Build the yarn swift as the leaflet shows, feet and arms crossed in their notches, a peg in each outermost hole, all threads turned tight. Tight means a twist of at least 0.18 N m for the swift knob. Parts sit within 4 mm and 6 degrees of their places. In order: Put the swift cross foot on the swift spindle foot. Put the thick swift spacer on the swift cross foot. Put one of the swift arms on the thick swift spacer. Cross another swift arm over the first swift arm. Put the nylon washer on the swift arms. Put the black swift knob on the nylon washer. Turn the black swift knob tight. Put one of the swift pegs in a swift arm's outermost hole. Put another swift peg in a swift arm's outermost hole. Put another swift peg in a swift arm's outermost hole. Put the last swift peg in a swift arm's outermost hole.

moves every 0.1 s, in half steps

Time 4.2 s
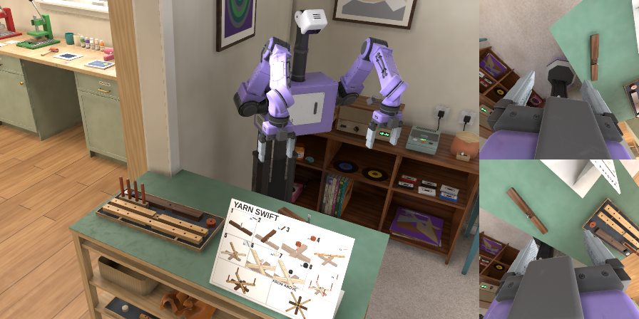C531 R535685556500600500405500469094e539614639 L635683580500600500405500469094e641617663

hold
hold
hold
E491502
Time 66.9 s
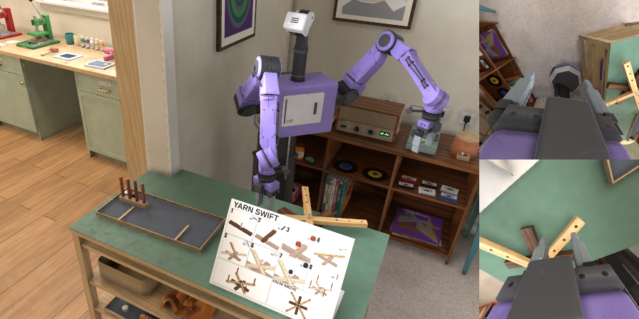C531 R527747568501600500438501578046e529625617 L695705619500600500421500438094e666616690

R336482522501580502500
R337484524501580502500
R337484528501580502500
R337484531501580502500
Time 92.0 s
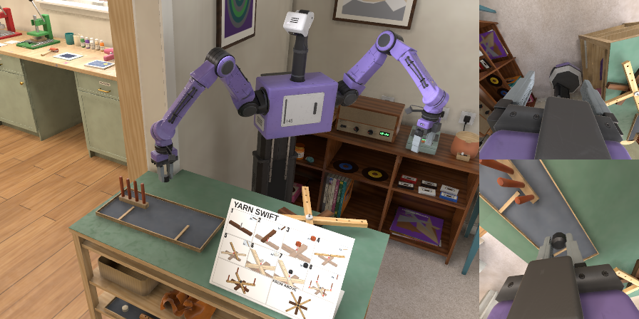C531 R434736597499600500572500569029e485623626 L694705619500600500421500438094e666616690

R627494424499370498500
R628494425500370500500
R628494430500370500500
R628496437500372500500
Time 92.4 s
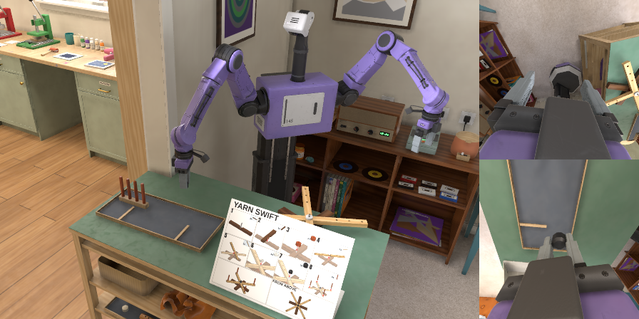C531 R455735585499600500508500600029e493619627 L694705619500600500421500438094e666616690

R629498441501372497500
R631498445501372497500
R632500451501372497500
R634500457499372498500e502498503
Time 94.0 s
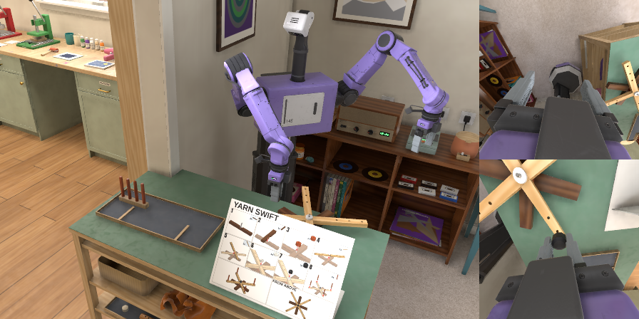C531 R544738570500600500467500406029e502624616 L694705619500600500421500438094e666616690

R646510506499374498500
R646510506500374500500
R636520505500382500500
R619538504500396500500e555564448
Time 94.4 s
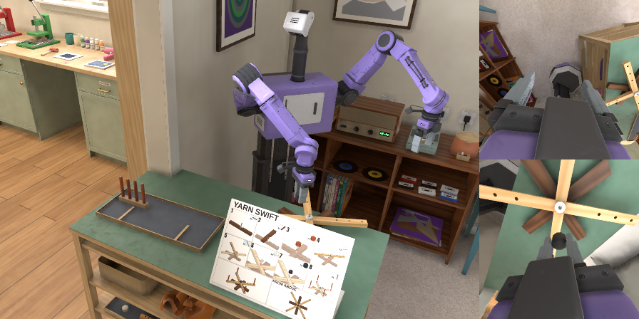C531 R567740571499600500535500406029e511632608 L694705619500600500421500438094e666616690

R588554503501424497500
R552566503501454497500
R523564502
R506552501
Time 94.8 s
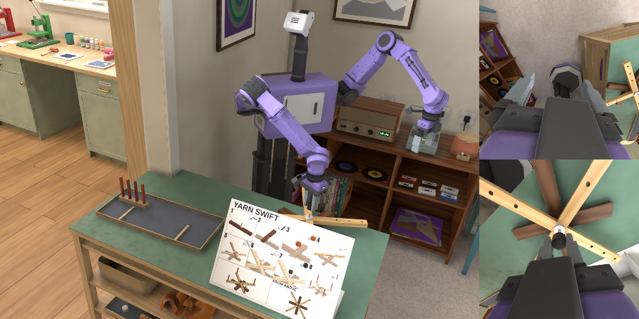C531 R576749572500600500559500419029e518641601 L695705619500600500421500438094e666616690

R500536500
R499520498
R500510500
hold
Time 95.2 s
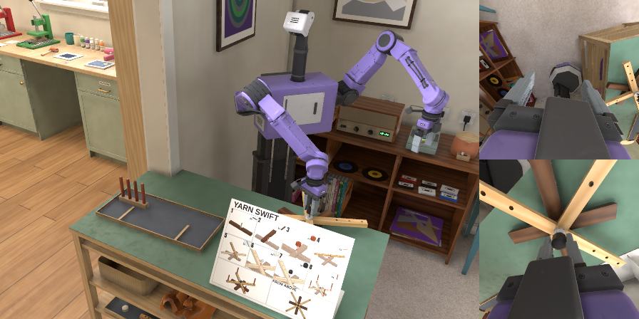C531 R576754571500600500559500419029e519644600 L695705619500600500421500438094e666616690

hold
R498500501
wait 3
R499500498
R497502499
R497504499
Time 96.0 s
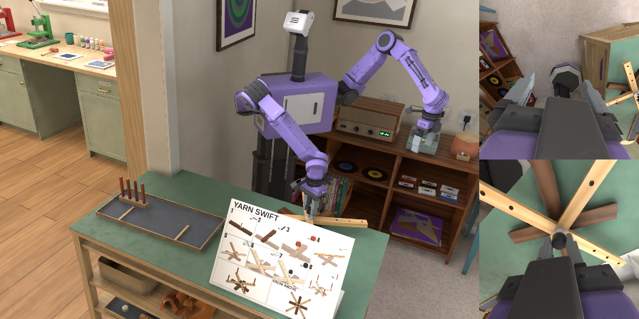C531 R576754571500600500559500419029e519644600 L694705619500600500421500438094e666616690

R497508499
R499508498
R499508498
R500508500
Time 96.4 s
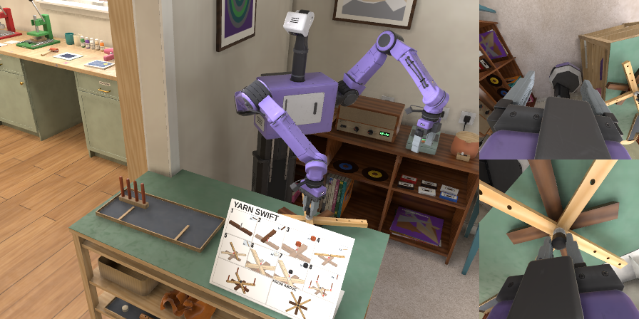C531 R576755571500600500559500419029e519644599 L694705619500600500421500438094e666616690

R500506504
R502504503
R502502499
R502504496
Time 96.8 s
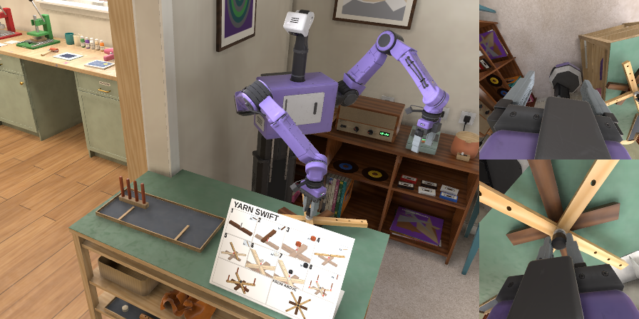C531 R576756571500600500559500419029e520645599 L694705619500600500421500438094e666616690

R499506498
R498508501
R497510502
R498508501
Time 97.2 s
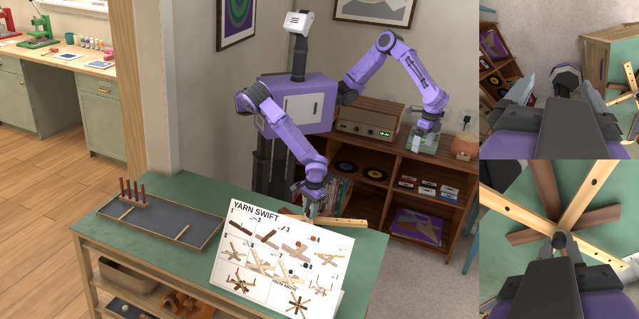C531 R576757571500600500559500419029e520645599 L694705619500600500421500438094e666616690

hold
hold
R500502500500526500500
R500502500500554500500
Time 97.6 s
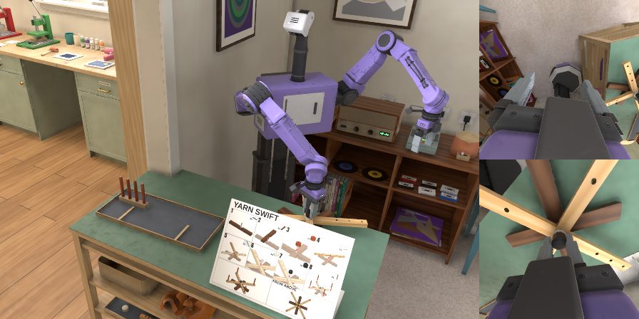C531 R576757571500600500554500416029e521646599 L694705619500600500421500438094e666616690

R500502500500592500500
R500502500498616501500e543474522
R500502500500632500500
R500502500500640500500
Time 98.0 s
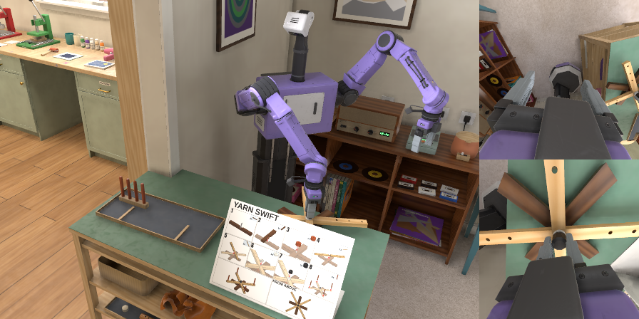C531 R576757572501600500494500400029e526642602 L694705619500600500421500438094e666616690

R499502498500642500500
R499502498501642502500
R499502498501640502500
R499502498501640502500
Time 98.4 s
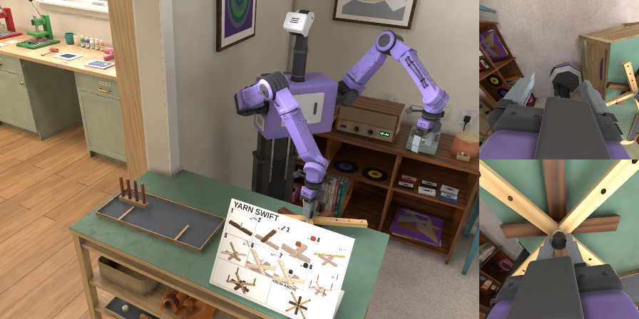C531 R576757572501600500425501434029e535638607 L695705619500600500421500438094e666616690

R499502498501640502500
R499502498501640502500
R499502498499640503500
R499502498499640503500
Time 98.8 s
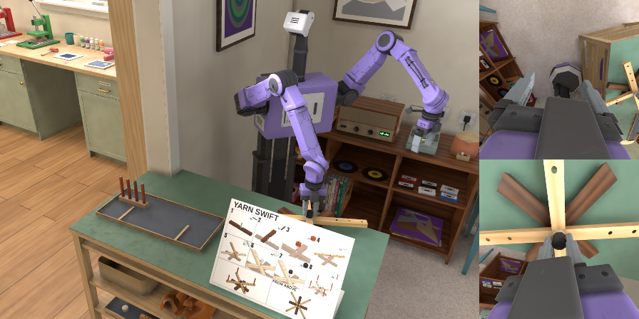C531 R576757572501600500400501496029e544637612 L695705619500600500421500438094e666616690

R499502498498640501500e532500520
R499502498500642500500e514502507
R497502499500642500500e503502501
R496502498500642500500e503502501
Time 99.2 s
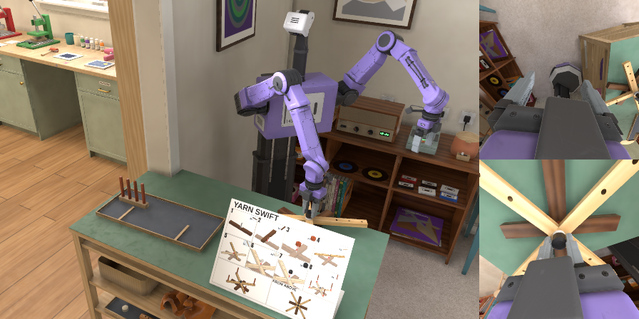C531 R576757572501600500427500568029e547637615 L695705619500600500421500438094e666616690

R497502499501640502500e503502501
R497504499501640502500e507502503
R497504499501640502500
R497504499500638500500e528504518
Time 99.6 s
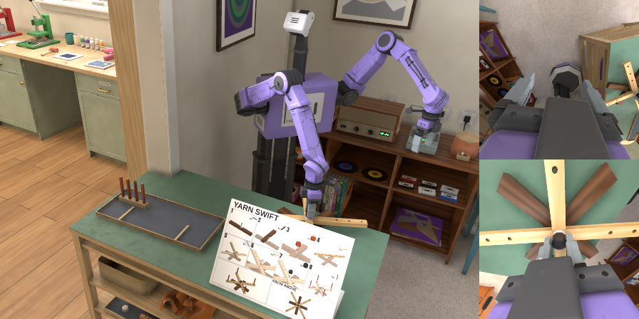C531 R576757571501600500496500600029e548637616 L695705619500600500421500438094e666616690

R497504499501624502500e524504515
R498502501501602502500
R498502501500566500500
R498502501500534500500
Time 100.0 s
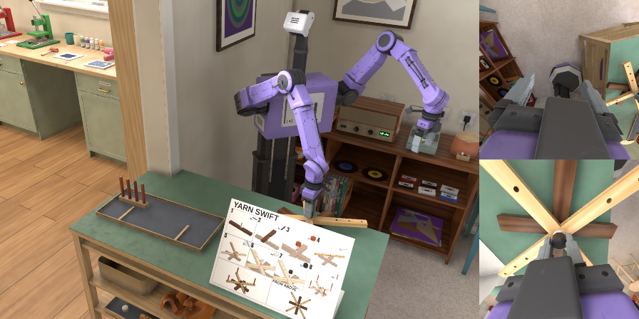C531 R576757571500600500555500584029e552637618 L695705619500600500421500438094e666616690

hold
hold
hold
R498502501500500500512
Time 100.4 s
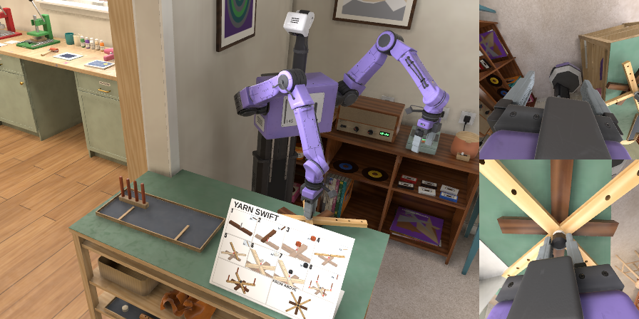C531 R576757571500600500559500581034e553637619 L695705619500600500421500438094e666616690

hold
R498502501500494500500
R500500500500472500500
R500500500500444500500
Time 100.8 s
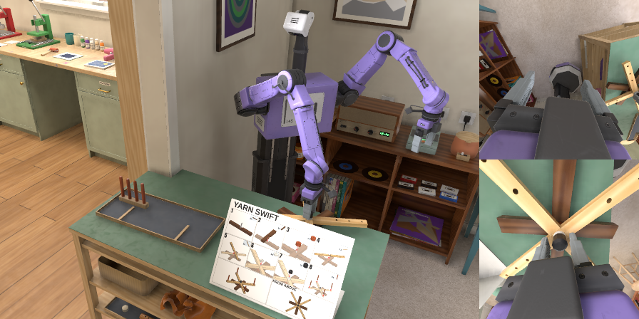C531 R576758571500600500553500585041e552637618 L694705619500600500421500438094e666616690

R500500500500408500500e468496476
R500500500500382500500
R500500500500366500500
R500500500500360500500
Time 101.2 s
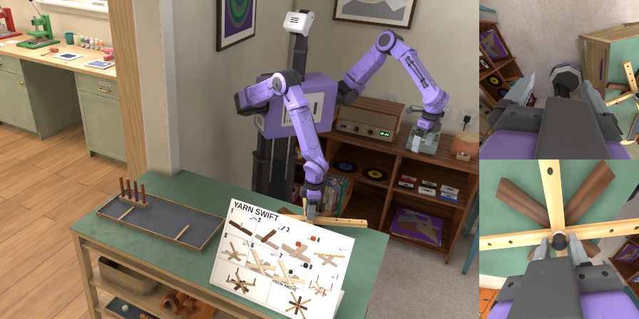C531 R576758571500600500493500600041e547637614 L694705619500600500421500438094e666615690

R500500500500358500500e448504467
R500498500500358500500
R500498500500358500500
R499500498500358500500
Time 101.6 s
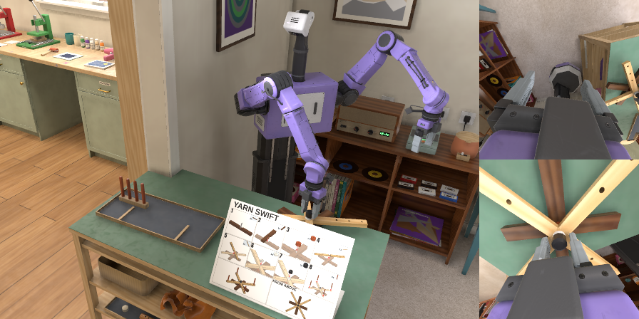C531 R576758571500600500424500564041e539637609 L694705619500600500421500438094e666615690

R500500500500358500500e442518466
R500500500500356500500
R500500500500356500500
R498500501500358500500
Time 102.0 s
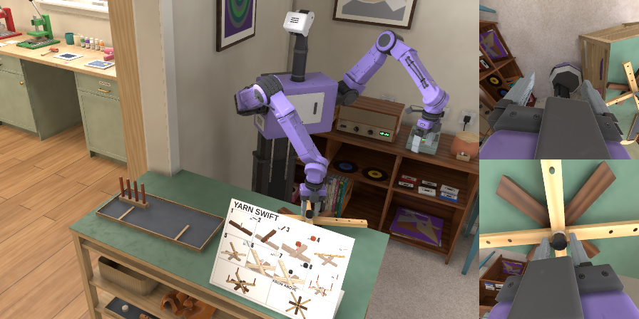C531 R576758571500600500401500489041e530640604 L694705619500600500421500438094e666616690

R500500500500358500500e443532470
R500500500500358500500
R499500498500358500500
R499500498500358500500
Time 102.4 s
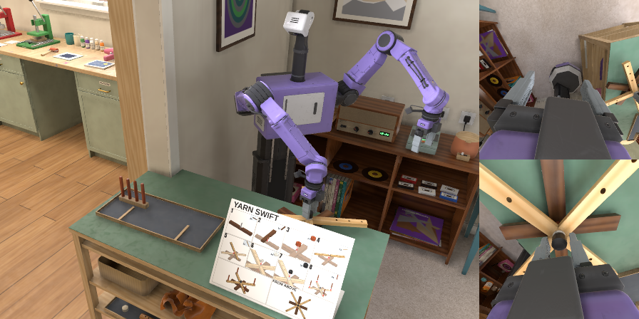C531 R576758571500600500431500428041e521646599 L694705619500600500421500438094e666616690

R500500500500358500500e451540479
R500500500500358500500
R500500500499358498500
R500500500500358500500e457542485
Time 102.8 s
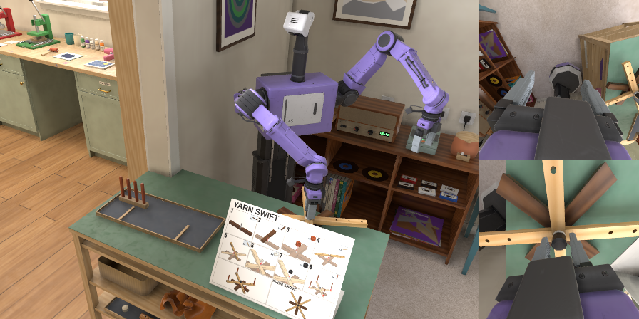C531 R576758571500600500503500400041e514652596 L694705619500600500421500438094e666616690

R500500500500356500500
R500500500500356500500
R499500498500356500500
R500500500500360500500e471538492
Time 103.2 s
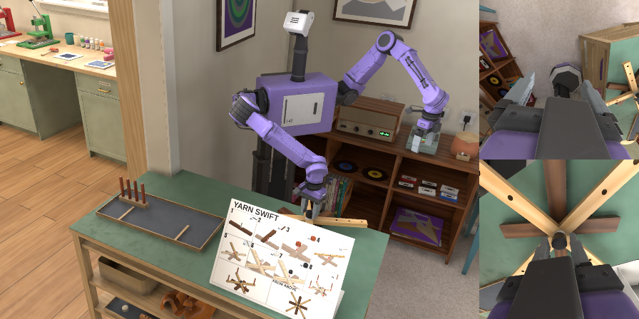C531 R576758571500600500580500440041e508658594 L694705619500600500421500438094e666616690

R500500500500376500500
R500500500499398498500
R500500500499434498500
R500500500499464498500
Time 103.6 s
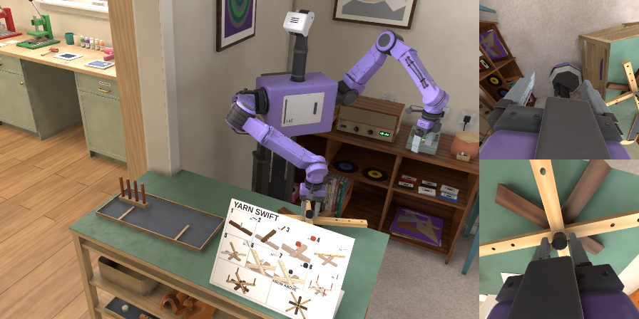C531 R576758571500600500600500490041e505663593 L694705619500600500421500438094e666616690

hold
hold
hold
hold
R498500501500502500476
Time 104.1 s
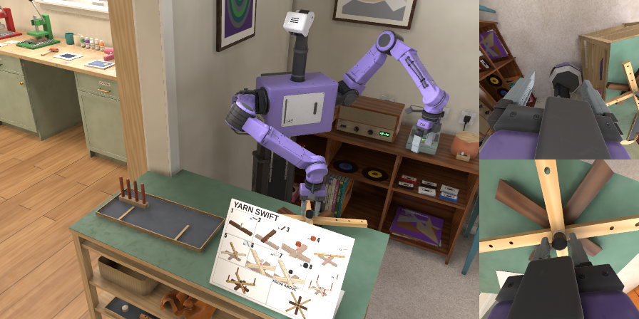C531 R576758571500600500600500494041e505663593 L694705619500600500421500438094e666616690

hold
hold
hold
R498500501500514500500
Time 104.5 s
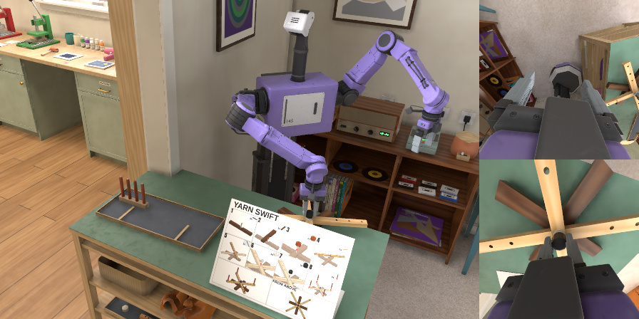C531 R576758571500600500600499493028e505663593 L695705619500600500421500438094e666616690

R498500501501540502500
R498500501501574502500e511484502
R500500500501606502500
R500500500500628500500
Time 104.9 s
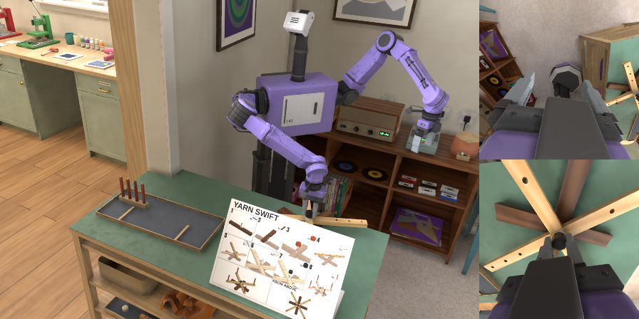C531 R576758571500600500589500454028e506661593 L694705619500600500421500438094e666616690

R500500500500638500500e526466507
R500500500500642500500
R500500500503644501500
R500500500502644499500e535460513
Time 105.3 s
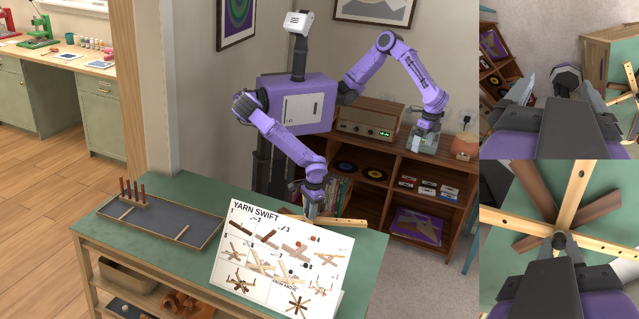C531 R576758571500600500530500405028e511655595 L694705619500600500421500438094e666616690

R500500500502644499500
R500500500501644502500e541462516
R500500500501644502500
R500500500501644502500
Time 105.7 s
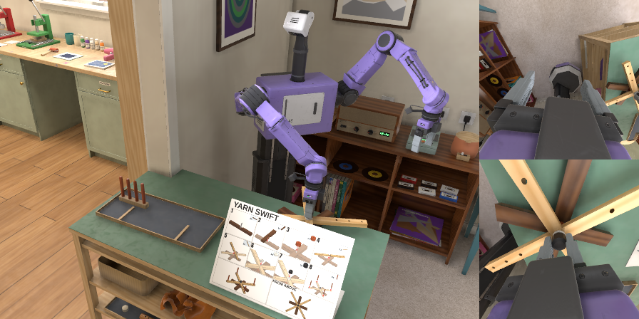C531 R576758571500600500461500408028e517648597 L694705619500600500421500438094e666616690

R500500500500642500500e547464522
R500500500500642500500
R500500500500642500500
R499500498500644500500
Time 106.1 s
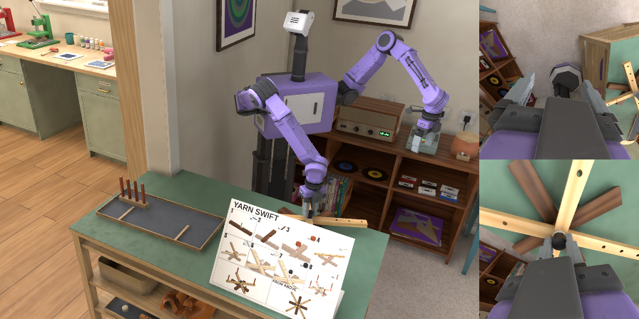C531 R576758572500600500407500464028e526643601 L694705619500600500421500438094e666616690

R499500498500644500500e552476529
R499500498500644500500
R499500498500644500500
R499500498500644500500
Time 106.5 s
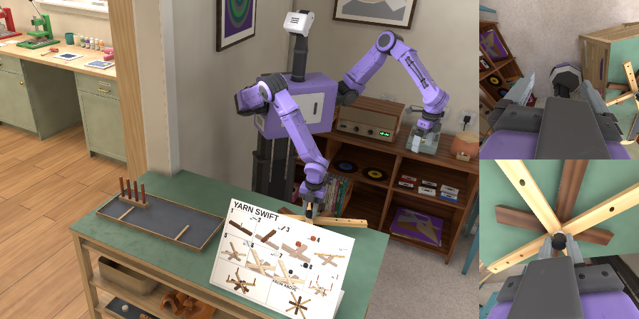C531 R576758572500600501414500551028e534639606 L695705619500600500421500438094e666616690

R499502498500642500500
R497502499498642501500e551490531
R497502499498642501500
R497502499498644501500
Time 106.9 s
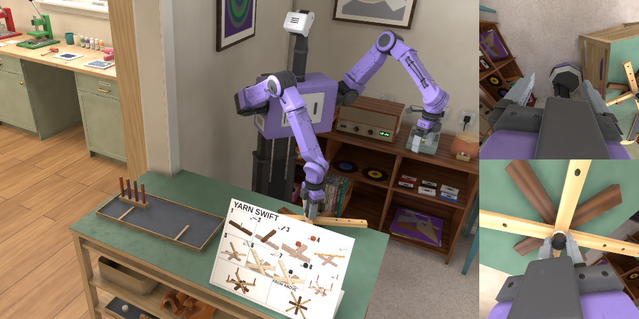C531 R576758571500600500476500597028e542637611 L695705619500600500421500438094e666616690

R497502499498644501500
R497502499498634501500
R497502499498616501500
R497502499498584501500
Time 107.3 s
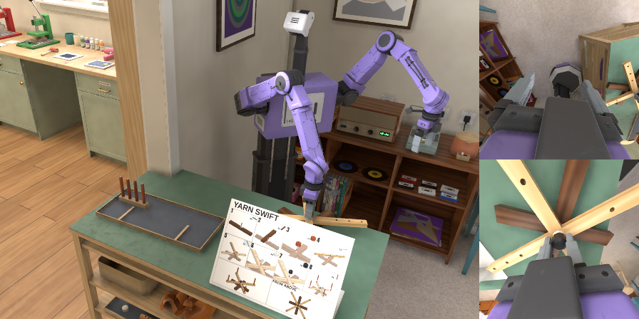C531 R576758571501600500541499591028e550637616 L695705619500600500421500438094e666616690

R497500499498550501500
hold
hold
hold
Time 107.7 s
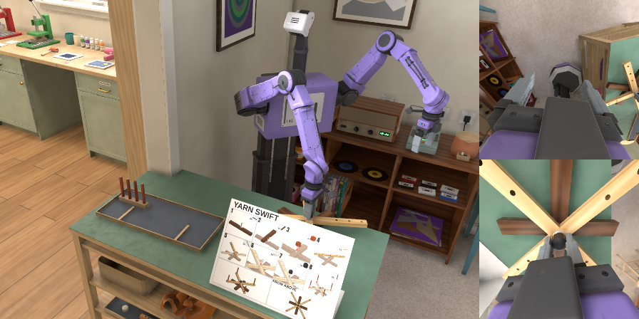C531 R576758571501600500560500580028e552637618 L695705619500600500421500438094e666616690

hold
R498500501500498500513
hold
hold
hold
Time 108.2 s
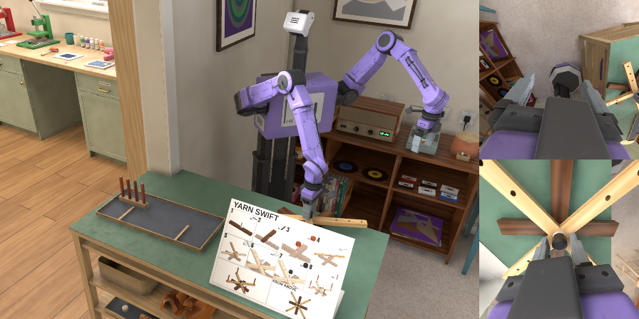C531 R576758571501600500560499580041e552637618 L694705619500600500421500438094e666616690

R500500500498484501500
R500500500498460501500
R500500500500426500500e473498480
R500500500500394500500
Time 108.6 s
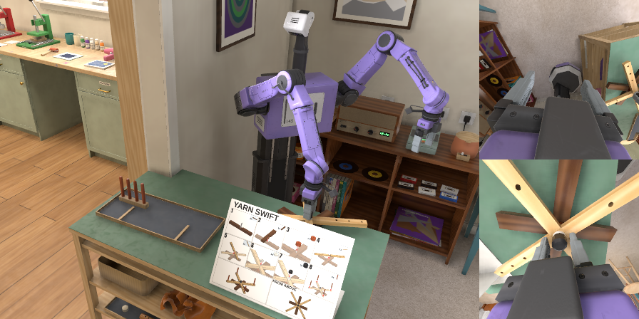C531 R576758571500600500551500586041e551637617 L695705619500600500421500438094e666616690

R500500500500372500500
R500500500500362500500
R500500500500360500500e447504465
R500500500500358500500
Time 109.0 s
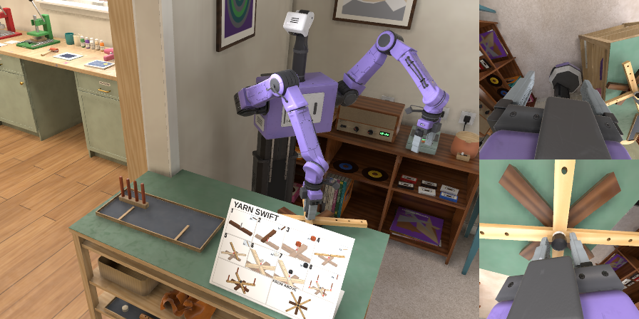C531 R576758571500600500484500599041e544637612 L694705619500600500421500438094e666616690

R500500500500358500500
R500500500500358500500
R500500500500358500500
R500500500500358500500e442520466
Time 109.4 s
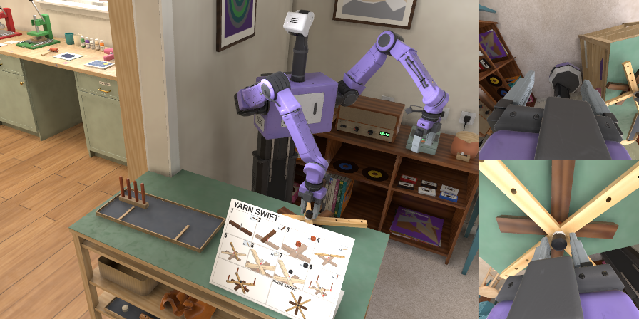C531 R576758571500600500413500549041e536639607 L694705619500600500421500438094e666616690

R500500500500358500500
R500500500500358500500
R499498498500358500500
R499500498500358500500e444532472
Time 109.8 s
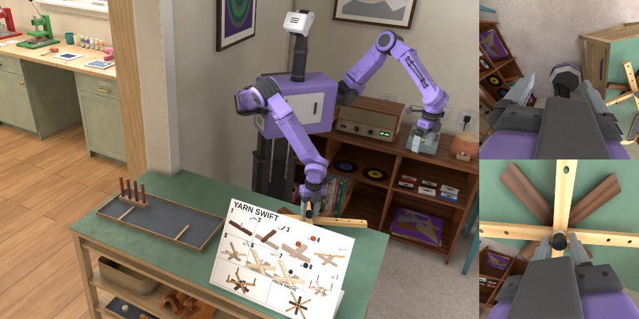C531 R576758571500600500404500472041e527642602 L694705619500600500421500438094e666616690

R500500500500358500500
R500500500500358500500
R500500500500358500500e450540477
R500500500500358500500
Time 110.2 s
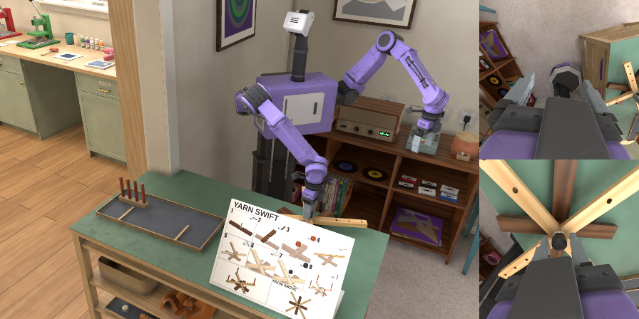C531 R576758571500600500453500412041e518648598 L694705619500600500421500438094e666615690

R500500500499358498500
R500500500499358498500e457542485
R500500500500358500500
R500500500500356500500
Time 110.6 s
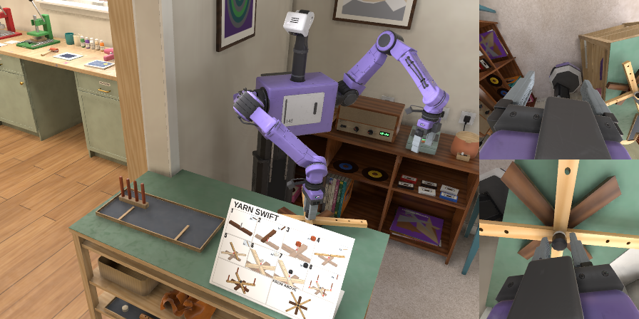C531 R576758571500600500521500402041e511655595 L694705619500600500421500438094e666616690

R500500500500356500500e467540490
R500500500500356500500
R498500501499368498500
R500500500499384498500e478532495
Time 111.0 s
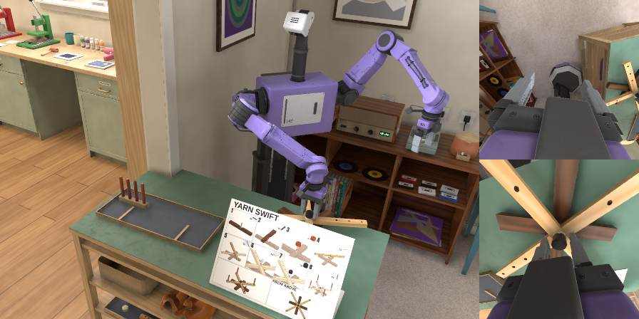C531 R576758571500600500589500455041e507661593 L694705619500600500421500438094e666615690

R500500500499416498500
R500500500500450500500
hold
hold
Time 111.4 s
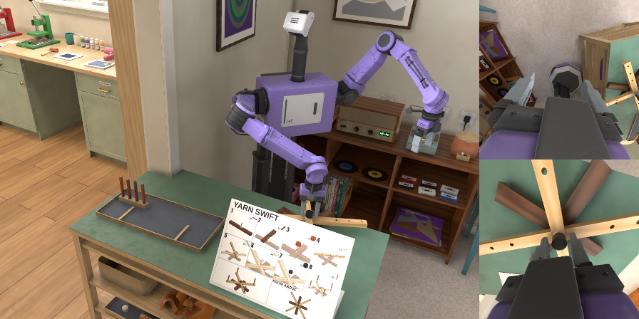C531 R576758571500600500600500491041e505664593 L694705619500600500421500438094e666616690

hold
hold
R500500500500500500476
hold
hold
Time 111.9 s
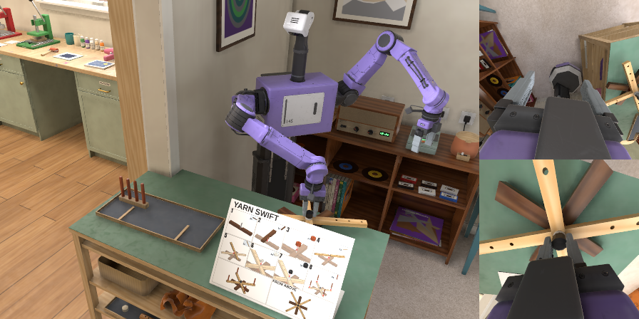C531 R576758571500600500600500491029e505664593 L694705619500600500421500438094e666616690

hold
R500500500500514500500
R500500500500540500500
R500500500500574500500e511482502
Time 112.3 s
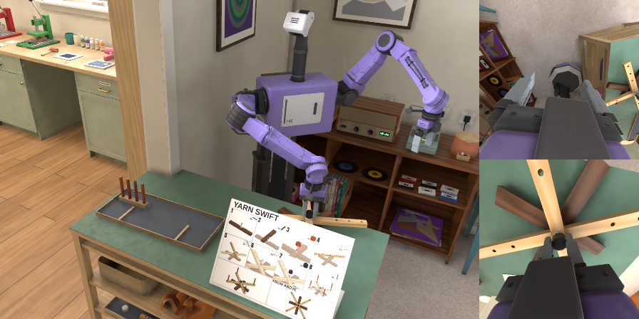C531 R576758571500600500598500480029e505663593 L694705619500600500421500438094e666616690

R500500500500606500500
R500500500500626500500e520468506
R500500500500636500500
R500500500500640500500e529466508
